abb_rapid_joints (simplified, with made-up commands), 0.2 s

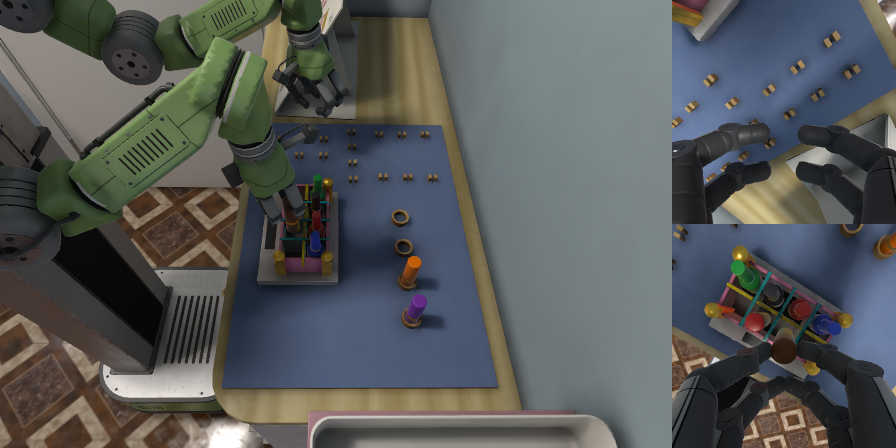R joints -20 -41 84 77 60 -146 137, 404 -70 1035, 12 7 -99, 53 -85 0, 18, tips 18 -17 146, 18 18 146, -18 6 146, -18 -5 146. L joints 3 -27 66 79 125 142 82, 463 216 999, 14 0 -99, -76 64 -11, 21, tips 18 18 130, 18 -19 131, -18 -19 131, -18 19 131. Torso joints 806. Base. Camera 480 -461 1570, 2 55 -83, 100 -1 2
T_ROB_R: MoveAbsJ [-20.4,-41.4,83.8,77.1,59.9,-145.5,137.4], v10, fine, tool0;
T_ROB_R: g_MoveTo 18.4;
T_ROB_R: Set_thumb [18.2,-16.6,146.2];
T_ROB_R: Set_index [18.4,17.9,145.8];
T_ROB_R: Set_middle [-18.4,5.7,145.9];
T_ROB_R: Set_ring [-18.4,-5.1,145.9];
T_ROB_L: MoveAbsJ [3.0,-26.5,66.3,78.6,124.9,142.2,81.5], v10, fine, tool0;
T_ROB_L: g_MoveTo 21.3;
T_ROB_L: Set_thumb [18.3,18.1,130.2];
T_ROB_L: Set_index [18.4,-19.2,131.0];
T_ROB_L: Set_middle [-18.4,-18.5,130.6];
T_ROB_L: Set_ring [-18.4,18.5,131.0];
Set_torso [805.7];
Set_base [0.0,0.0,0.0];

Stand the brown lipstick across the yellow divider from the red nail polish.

T_ROB_R: MoveAbsJ [-19.8,-41.1,81.4,78.3,59.3,-143.6,135.1], v50, fine, tool0;
T_ROB_R: g_MoveTo 3.8;
T_ROB_R: Set_thumb [18.2,-6.0,142.3];
T_ROB_R: Set_index [18.4,3.5,140.7];
T_ROB_R: Set_middle [-18.4,-9.9,138.1];
T_ROB_R: Set_ring [-18.4,11.0,137.4];
T_ROB_L: g_MoveTo 21.4;
T_ROB_L: Set_thumb [18.2,18.2,130.2];
T_ROB_L: Set_index [18.4,-19.7,130.6];
T_ROB_L: Set_middle [-18.4,-18.4,130.7];
T_ROB_L: Set_ring [-18.4,18.8,131.1];
Set_base [-0.2,-0.1,0.0];
